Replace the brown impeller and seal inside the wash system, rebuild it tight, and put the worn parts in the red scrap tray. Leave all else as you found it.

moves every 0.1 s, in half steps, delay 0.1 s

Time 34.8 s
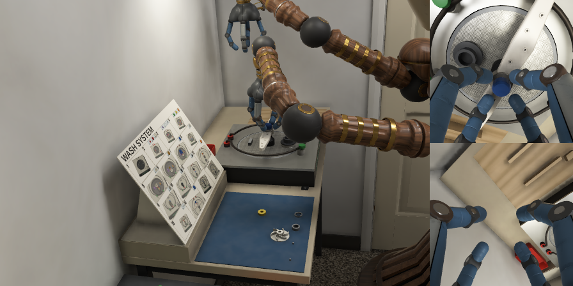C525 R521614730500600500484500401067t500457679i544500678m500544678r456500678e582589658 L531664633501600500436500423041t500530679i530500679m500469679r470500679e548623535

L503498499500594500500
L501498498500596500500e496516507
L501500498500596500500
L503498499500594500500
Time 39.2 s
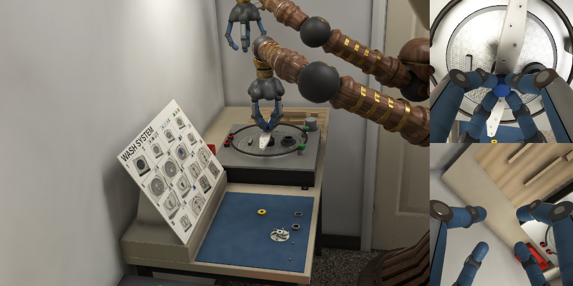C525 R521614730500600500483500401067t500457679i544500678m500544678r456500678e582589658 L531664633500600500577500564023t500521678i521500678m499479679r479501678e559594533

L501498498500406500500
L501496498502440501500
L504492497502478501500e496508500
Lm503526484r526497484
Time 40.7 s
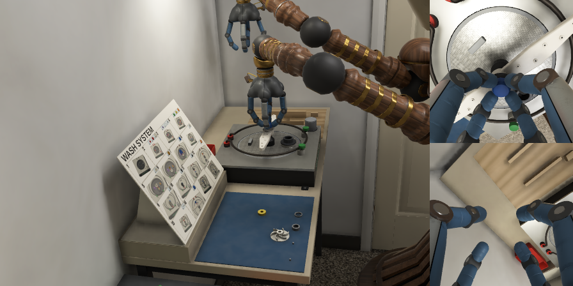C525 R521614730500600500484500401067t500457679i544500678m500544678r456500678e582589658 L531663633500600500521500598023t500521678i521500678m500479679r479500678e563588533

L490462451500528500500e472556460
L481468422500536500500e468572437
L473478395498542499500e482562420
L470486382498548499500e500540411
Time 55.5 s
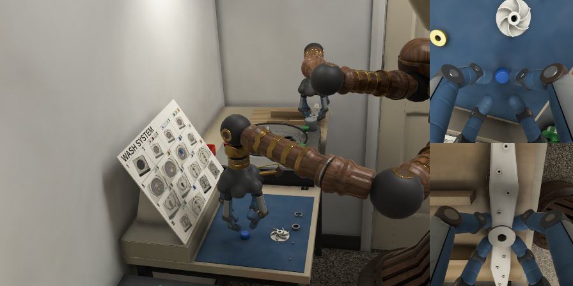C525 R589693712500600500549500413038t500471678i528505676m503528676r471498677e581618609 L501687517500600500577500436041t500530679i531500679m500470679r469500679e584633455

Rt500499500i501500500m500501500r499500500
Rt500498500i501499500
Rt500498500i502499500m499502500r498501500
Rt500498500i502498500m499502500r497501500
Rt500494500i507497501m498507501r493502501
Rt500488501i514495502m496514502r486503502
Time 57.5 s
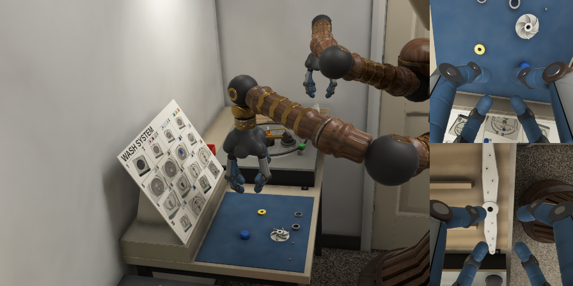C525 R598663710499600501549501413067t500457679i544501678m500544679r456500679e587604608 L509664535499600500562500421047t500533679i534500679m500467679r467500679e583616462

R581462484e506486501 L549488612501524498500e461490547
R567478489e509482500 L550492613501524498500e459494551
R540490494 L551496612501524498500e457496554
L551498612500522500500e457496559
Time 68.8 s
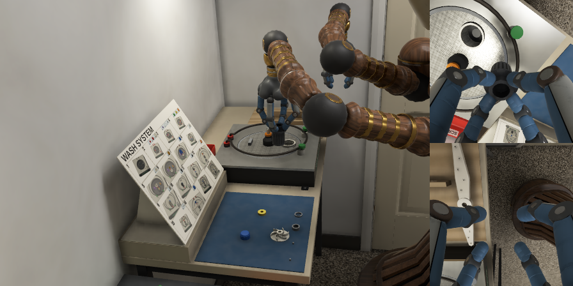C525 R614655707500600500549500413067t500457679i544501678m500544679r456500679e589600608 L538655608500600500588500452030t500525678i525500678m500475678r475500678e558607506

L442496392e528510427
L442498392e524520434
L441500389i470499482r529501482e523522440
R502500501 L440498391499502502500e525518445
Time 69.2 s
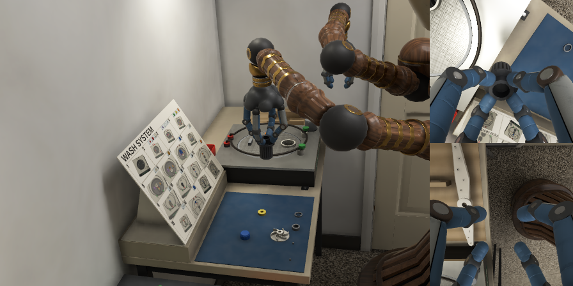C525 R614655707500600500549500413067t500457679i544501678m500544679r456500679e589600608 L523654581500600501587500451030t500525678i525500678m500475678r475500678e565609488

L442498392e524516451
L442498392e522516459
L442498392497500501500e518516467
L441498394e516506475
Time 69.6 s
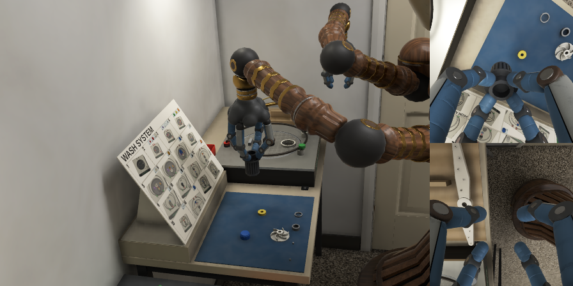C525 R614655707500600500549500413067t500457679i544501678m500544679r456500679e589600608 L510654556500600501587500450030t500525678i525500678m500475678r475500678e571613476

L442500392e519496476
L442504392e515502481
L441516394e505514487
L444530397496502503500e502524488
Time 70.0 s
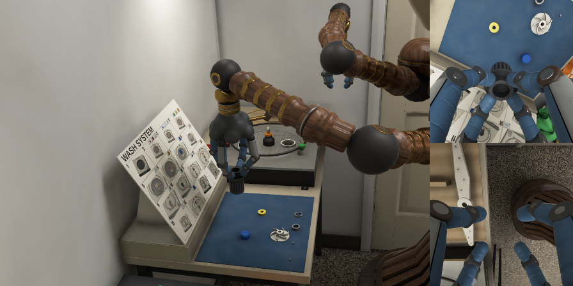C525 R614655707500600500549500413067t500457679i544501678m500544679r456500679e589600608 L498655534501600501587500450030t500525678i525500678m500475678r475500678e576614470

L450552407e501534485
L458568425e496542486
L472576451499500502500e495544488
L483574473e497546489
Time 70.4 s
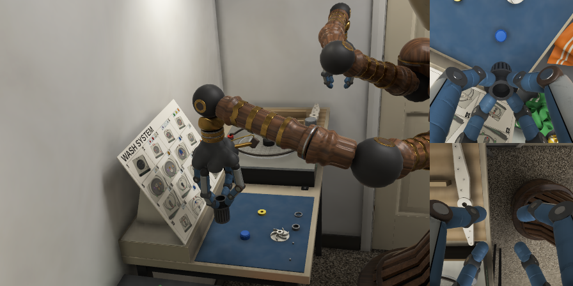C525 R614655707500600500549500413067t500457679i544501678m500544679r456500679e589600608 L486666510501600500586500449030t500525678i525500678m500475678r475500678e576621466

L493562487e498538492
L501548498e498526495
L503528504
L503514504
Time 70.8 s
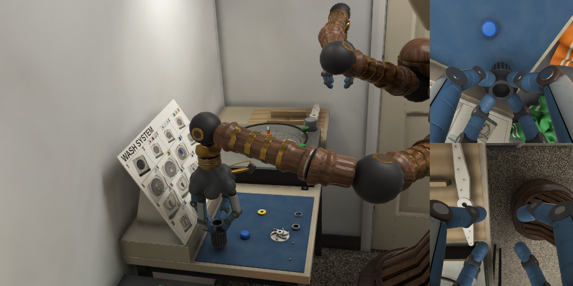C525 R614655707500600500549500413067t500457679i544501678m500544679r456500679e589600608 L483680506500600500586500449030t500525678i525500678m500475678r475500678e577629464

L503506504
L502504501
hold
hold
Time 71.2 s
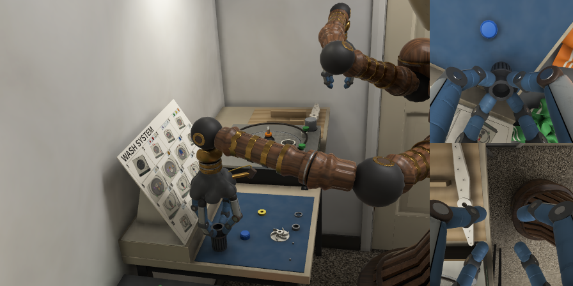C525 R614655707500600500549500413067t500457679i544501678m500544679r456500679e589600608 L483683506500600500586500449030t500525678i525500678m500475678r475500678e577630463

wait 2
L503496504
hold
L503496504
hold
L504496502
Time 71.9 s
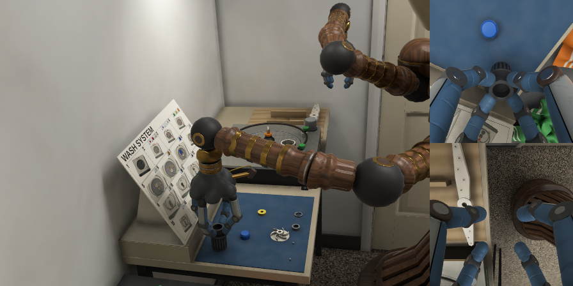C525 R614655707500600500549500413067t500457679i544501678m500544679r456500679e589600608 L483683506500600500586500449030t500525678i525500678m500475678r475500678e577630463

L504496502
Lt500484492i477500488m500522488r522501488
Lt500495497i492500496m500508496r508500496
Lt500501500i501500500m500499500r499500500
Lt500501500i501500500m500499500r499500500
Lt500501500i501500500m500499500r499500500
Lt500502499i502500499m500498499r498500499
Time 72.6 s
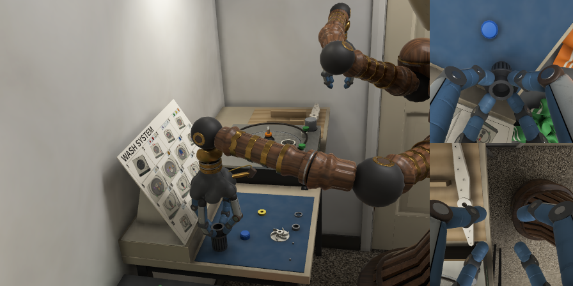C525 R614655707500600500549500413067t500457679i544501678m500544679r456500679e589600608 L483683507500600500586500449035t500527679i527500679m500473678r473500679e577630463

Lt500504499i503500499m500497499r497500499
hold
Lr497500500
Lt500501501i502500501m500498501r498500501
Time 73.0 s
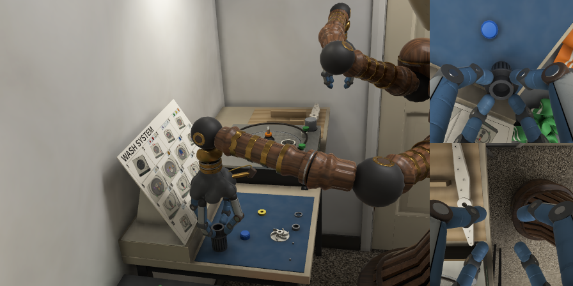C525 R614655707500600500549500413067t500457679i544501678m500544679r456500679e589600608 L483683507500600500586500449041t500531678i530500678m500470677r470500678e577630463

Lr498500501
Lt500501501
hold
Li501500500
Lm500499500
L504492502t500503500i503500500m500496500r496500500
L504472502t500505500i505500500m500495500r495500500
L503446504500506500500
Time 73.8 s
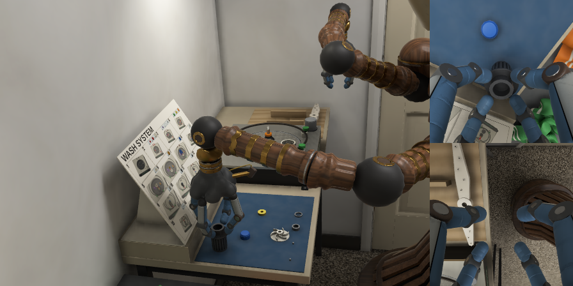C525 R614655707500600500549500413067t500457679i544501678m500544679r456500679e589600608 L483682507500600500586500449045t500533679i532500679m500468678r468500679e577630463

L506422514500532500500e491464520
L513406530500560500500e494452524
L525406554497578501500e496434529
L533418579497588501500e490442536
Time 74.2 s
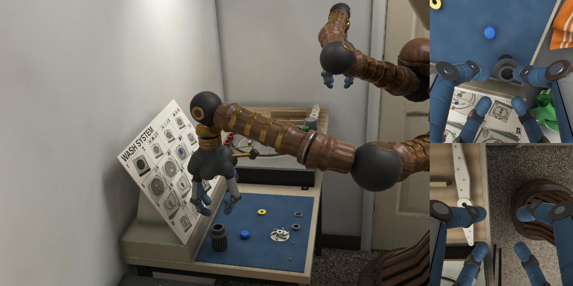C525 R614655707500600500549500413067t500457679i544501678m500544679r456500679e589600608 L484667510500600501571500430053t500537679i537500679m500464678r464500679e576622466

L540440599500590500500e484468534
L543462610501588498500e474492536
L544478612501588498500e469502538
L547488616500590500500e469506538
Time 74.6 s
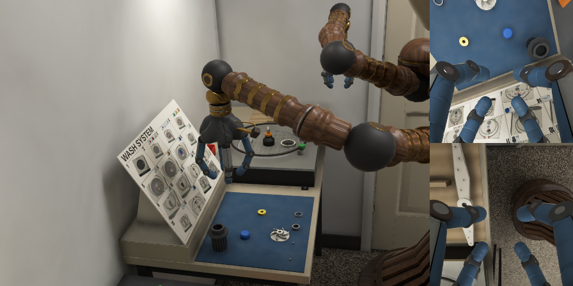C525 R614655707500600500549500413067t500457679i544501678m500544679r456500679e589600608 L492653530499600500512500401053t500537679i537500679m500464678r464500679e574613473

L549496617500590500500e471498541
L549498617501588498500e474484548
L548498619501588498500e469492554
L547498616500588500500e462508559
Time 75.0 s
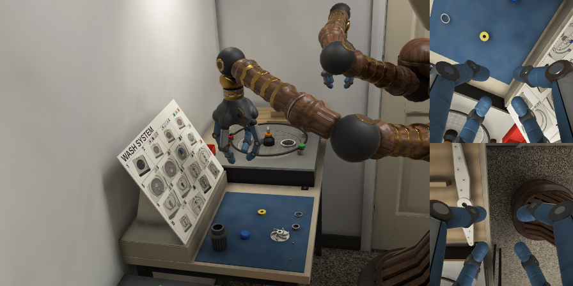C525 R614655707500600500549500413067t500457679i544501678m500544679r456500679e589600608 L503652558500600499439499421053t500537679i537500679m500464678r464500679e569611481

L547498616501588498500e459516564
L547500616501588498500e458518570
L549498617500588500500e465504574
L549498617500590500500e475484577
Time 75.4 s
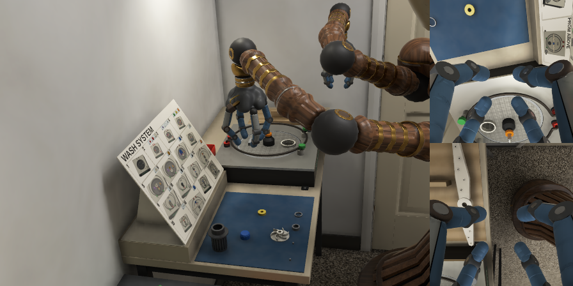C525 R614655707500600500549500413067t500457679i544501678m500544679r456500679e589600608 L511652581500600499405500469053t500537679i537500679m500464678r464500679e560613495

L549498617503590499500e474492582
L547500616503588499500e469514588
L547506616500588500500e470522595
L545510615500588500500e474524595
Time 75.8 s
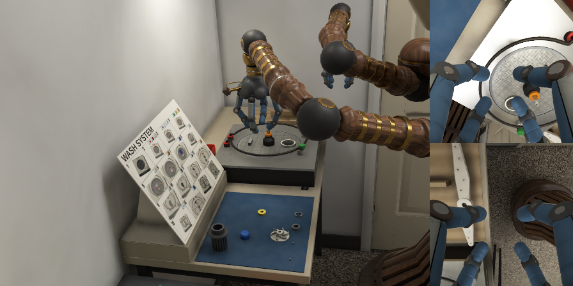C525 R614655707500600500549500413067t500457679i544501678m500544679r456500679e589601608 L521652606500600500407500537053t500537679i537500679m500464678r464500679e554612513

L545520610502586501500e478528592
L541534597502578501500e482534581
L527556560502548501500e484542546
L510568524502516501500e487544511
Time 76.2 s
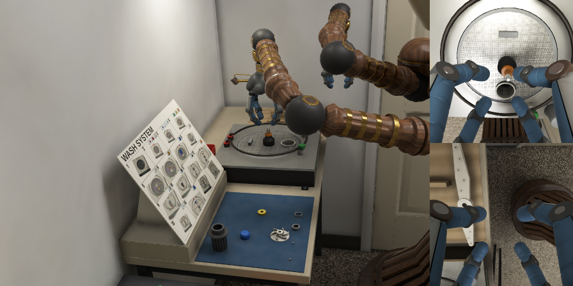C525 R614655707500600500549500413067t500457679i544501678m500544679r456500679e589600608 L531657630500600499449501586053t500537679i537500679m500464678r464500679e550617533

L504562502503502499500e490540493
L501546498e493530492
L502526496
L503506499
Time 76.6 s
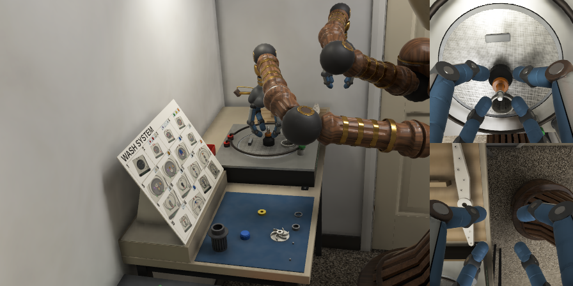C525 R614655707500600500549500413067t500457679i544501678m500544679r456500679e589600608 L532671633500600500455500590053t500537679i537500679m500464678r464500679e548624534

hold
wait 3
L501500498
hold
L501500498
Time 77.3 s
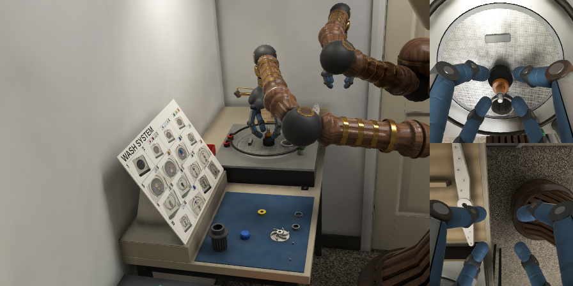C525 R614655707500600500549500413067t500457679i544501678m500544679r456500679e589600608 L532672633500600500455500589053t500537679i537500679m500464678r464500679e547625533

hold
L503498499
hold
L503506499500502500500
L503524499500504500500
L503532499500506500500
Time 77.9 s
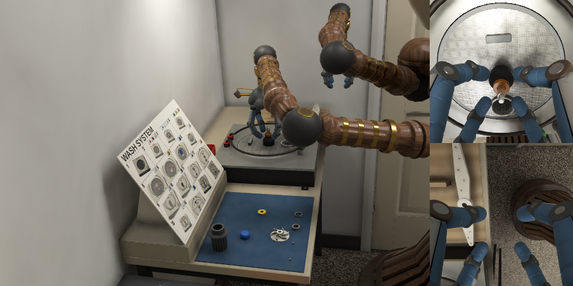C525 R614655707500600500549500413067t500457679i544501678m500544679r456500679e589600608 L532672633500600500456500590053t500537679i537500679m500464678r464500679e547626533

L503530499
L502520501500502500500
hold
hold
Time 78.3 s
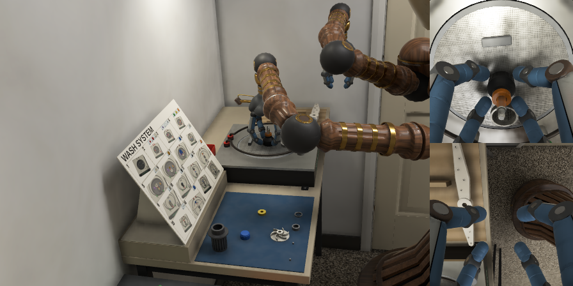C525 R614655707500600500549500413067t500457679i544501678m500544679r456500679e589600608 L532679633500600500458500591053t500537679i537500679m500464678r464500679e546630532

L503498499
hold
Lt500495500i495500500m500504500r504500500
hold
L503498499499498502500t500495500r504500500
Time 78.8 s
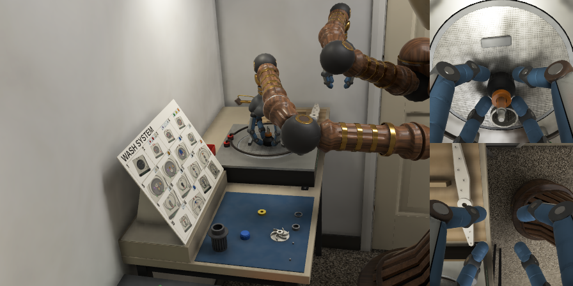C525 R614655707500600500549500413067t500457679i544501678m500544679r456500679e589600608 L532679633500600500458500591049t500534679i535500679m500465678r465500679e546630532

L503498499499496502500t500495500i495500500m500504500r504500500
L502498501500494500500t500495500i495500500m500504500r504500500e502492501
L500498500500490500500t500501500i495500500m500504500r504500500e501496503
L501498498500484500500i500500499m500504500r505500500e500500500
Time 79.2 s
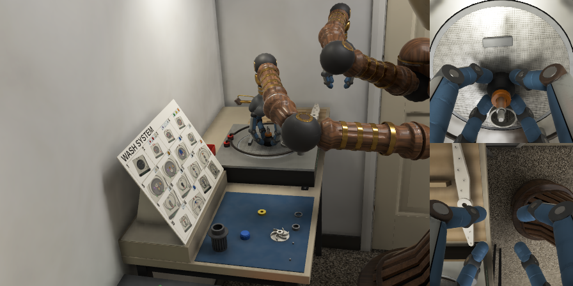C525 R614656707500600500549500413067t500457679i544501678m500544679r456500679e589600608 L531679633500600500455500589041t500530679i530500679m500469679r469500679e547629532

L503500499500474500500t500494498i494500497m500505498r506500498
L503500499500452500500t500485494i482500491m500517492r517500491
L502498501500426500500t500478489i471500484m499527484r528501483e503490499
L500498500500410500500t500477488i468498482m497530482r530503482
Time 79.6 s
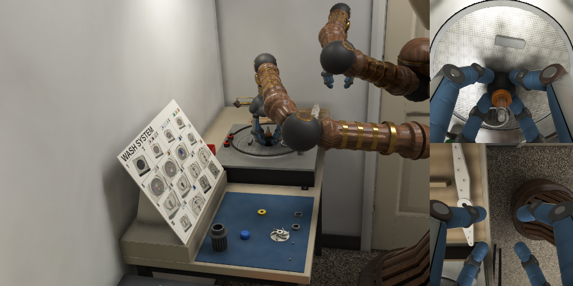C525 R614655707500600500549500413067t500457679i544501678m500544679r456500679e589600608 L532679633500600500437500578038t500530679i530502678m502471678r471498679e547628532

L501498498500406500500m496529483r528504484e504484497
L503498499500406500500t500479489i470498483m497528484r527504484
L503498499500406500500t500478488i469499482m498529482r529503483e504484497
L503498499500406500500m499529483
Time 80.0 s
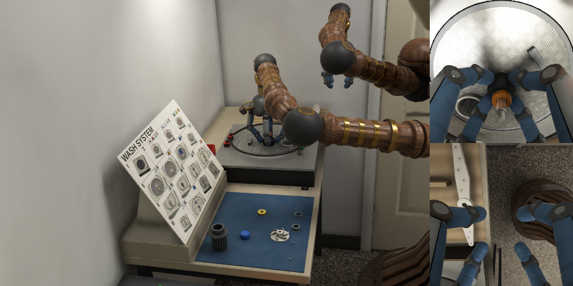C525 R614655707500600500549500413067t500457679i544501678m500544679r456500679e589600608 L531679633500600500402500519037t500528678i528500678m500472678r472498678e548624532

L503498499500404500500e504480500
L503498499500406500500
L503498499500406500500e506478501
L503498499500406500500
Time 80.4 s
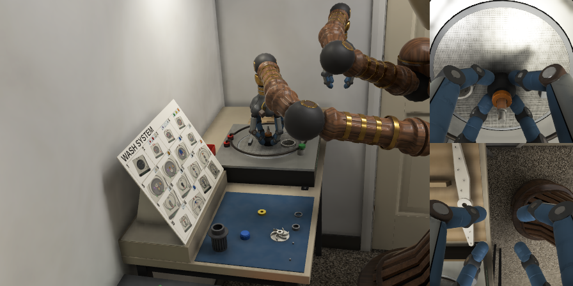C525 R614656707500600500549500413067t500457679i544501678m500544679r456500679e589600608 L532679633500600500419500441037t500528678i528500678m500472678r472499678e549620531

L503498499500406500500e506478501
L503498499500406500500
L503498499500406500500e508478502
L501498498500406500500
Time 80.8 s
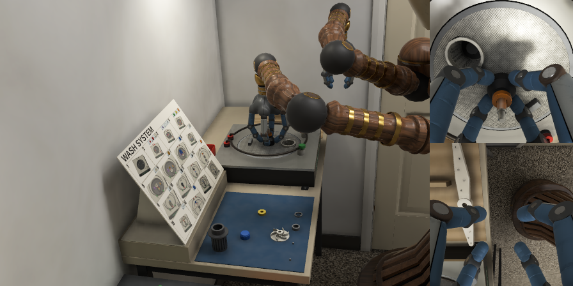C525 R614656707500600500549500413067t500457679i544501678m500544679r456500679e589600608 L532679633500600499478499402037t500528678i528500678m500472678r471499678e550614531

L501498498500404500500i470499482e509474505
L503498499502402501500
L503498499502402501500e510472503
L501498498500402500500
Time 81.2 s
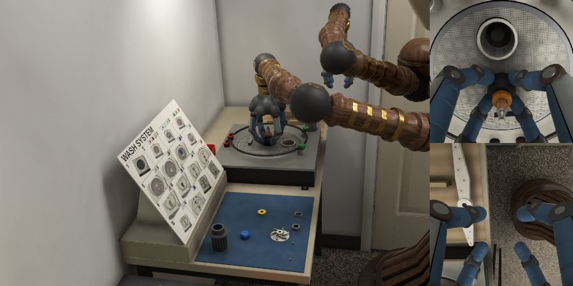C525 R614656707500600500549500413067t500457679i544501678m500544679r456500679e589600608 L532679633500600500550500413037t500528678i528500678m500472678r471499678e553608531

L501498498500402500500e512472507
L503498499500402500500
L503498499500402500500e514470508
L501498498500402500500
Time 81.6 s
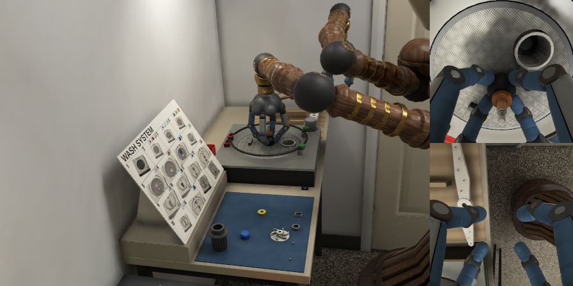C525 R614656707500600500549500413067t500457679i544501678m500544679r456500679e589601608 L531679633500600500596500471037t500528678i528500678m500472678r471499678e556601532

L503498499499402502500e518466509
L503498499499402502500
L503498499502402501500e519466510
L503500499502404501500
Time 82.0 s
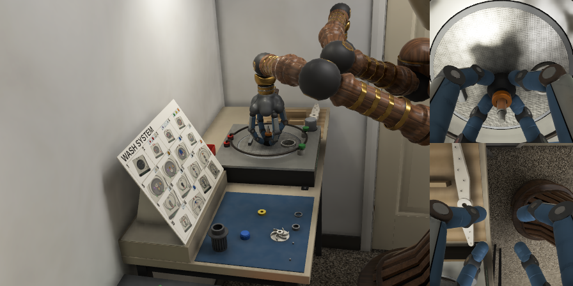C525 R614656707500600500549500413067t500457679i544501678m500544679r456500679e589600608 L531679633500600499593500536037t500528678i528500678m500472678r472499678e560593534

L503500499500406500500e509486509
L503498499500408500500e500502504
L503500499500416500500e496506500
L503500499500450500500
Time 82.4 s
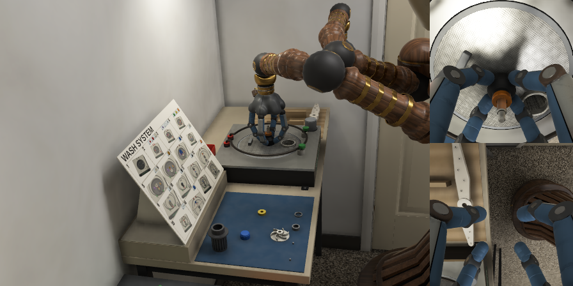C525 R614656707500600500549500413067t500457679i544501678m500544679r456500679e589601608 L531679633500600500545500589037t500528678i528500678m500472678r471499678e563588536

hold
hold
Lt500479489i471498484m500528484r528502485
Lt500490495i486499493m500514493r514501493e491516500
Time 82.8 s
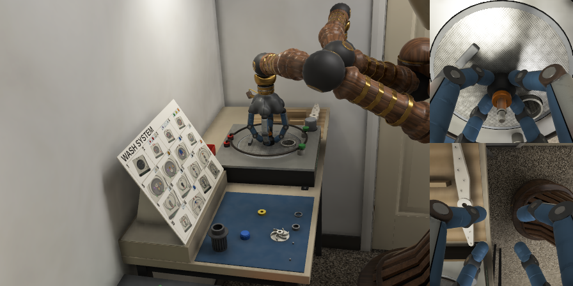C525 R614656707500600500549500413067t500457679i544501678m500544679r456500679e589600608 L531679633500600500525500597037t500528678i528500678m500472678r471499678e563588536

L503500499500504500500t500501500i499500500m500501500r501500500e487524495
L503500499500508500500i501500500m500499500r499500500e484526496
L503500499499510502500t500501500i501500500m500499500r499500500e482528495
L504500500499516502500t500501499i502500499m500498499r498500499e479538493
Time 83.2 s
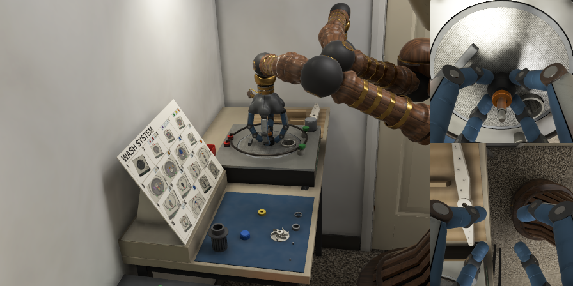C525 R614655707500600500549500413067t500457679i544501678m500544679r456500679e589600608 L531678633500600500528500596041t500530679i530499679m500470678r470499679e561591534

L503500499500528500500t500503500i503500500m500497500r497500500e474548493
L501500498500558500500t500506500i506501500m500494500r494500500
L501500498500586500500i506501501r495501501
L502500501500598500500i504501500e482540499
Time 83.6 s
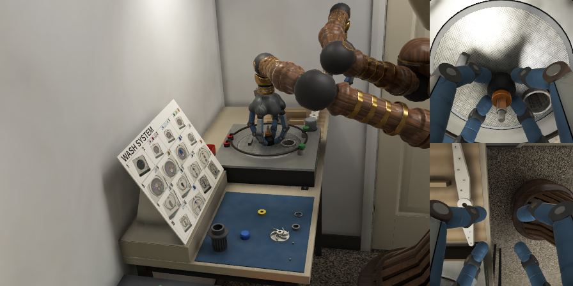C525 R614655707500600500549500413067t500457679i544501678m500544679r456500679e589600608 L531679633500600500551500586047t500533679i533499678m499467678r467499678e557599532

L502498501498598499500
L504496502500598500500e485536503
L502500501500596500500
L503500499499594502500e487532502
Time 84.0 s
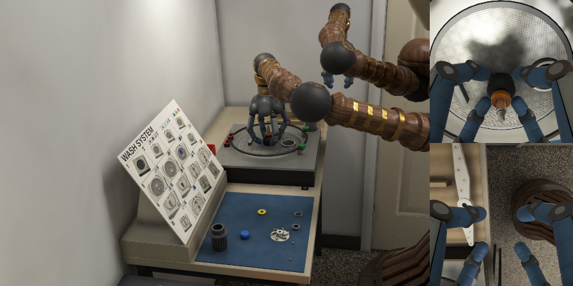C525 R614655707500600500549500413067t500457679i544501678m500544679r456500679e589600608 L531678633500600500598500519054t500537679i537500678m499463678r464500679e553607531

L503500499499594502500
L503498499500594500500e489528503
L502498501498594499500
L502498501498594499500e491528509
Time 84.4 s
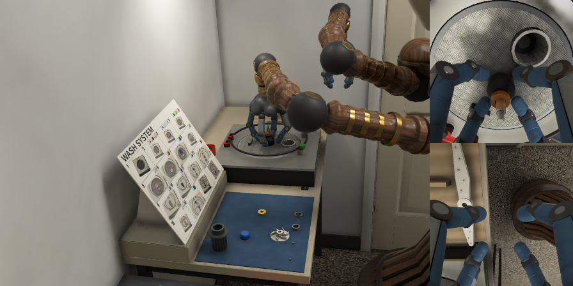C525 R614655707500600500549500413067t500457679i544501678m500544679r456500679e589600608 L531678633500600500586500449054t500537679i537500678m499463678r464500679e551613531

L502500501500590500500
L503498499500588500500e496512503
L503498499499590502500e498504504
L503498499499592502500e496512503
